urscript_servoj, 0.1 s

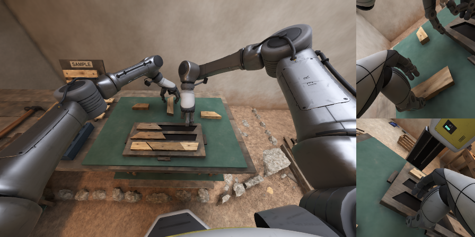R joints 98 45 -115 77 -35 85 44, 557 -138 79, 0 0 -100, -97 22 0, 51, tips 13 17 134, 26 84 136, 7 85 135, -11 44 71. L joints 84 19 -66 52 111 -69 -55, 739 -62 65, 0 0 -100, 13 99 0, 51, tips 13 -17 134, 25 -84 135, 7 -84 136, -11 -43 71. Torso joints 643. Base. Head -9 45. Camera 137 -14 523, 69 -11 -71, -16 -99 0
servoj([1.7084, 0.7817, -1.9998, 1.3405, -0.6149, 1.4766, 0.7611]) # right
rq_move(129) # right
set_thumb([0.013, 0.017, 0.134]) # right
set_index([0.026, 0.084, 0.136]) # right
set_middle([0.007, 0.085, 0.135]) # right
set_ring([-0.011, 0.044, 0.071]) # right
servoj([1.4659, 0.3384, -1.1552, 0.9049, 1.9433, -1.1980, -0.9595]) # left
rq_move(130) # left
set_thumb([0.013, -0.017, 0.134]) # left
set_index([0.025, -0.084, 0.135]) # left
set_middle([0.007, -0.084, 0.136]) # left
set_ring([-0.011, -0.043, 0.071]) # left
set_torso([0.643])
set_base([0.000, 0.000, 0.0000])
set_head([-0.1606, 0.7908])

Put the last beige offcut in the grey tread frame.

servoj([1.6907, 0.8276, -2.0266, 1.2578, -0.6390, 1.5481, 0.6609]) # right
set_index([0.026, 0.084, 0.135]) # right
servoj([1.4653, 0.3387, -1.1551, 0.9049, 1.9432, -1.1974, -0.9603]) # left
rq_move(129) # left
set_thumb([0.013, -0.018, 0.134]) # left
set_index([0.026, -0.084, 0.135]) # left
set_middle([0.007, -0.084, 0.135]) # left
set_ring([-0.011, -0.043, 0.072]) # left
set_base([0.000, 0.000, 0.0005])
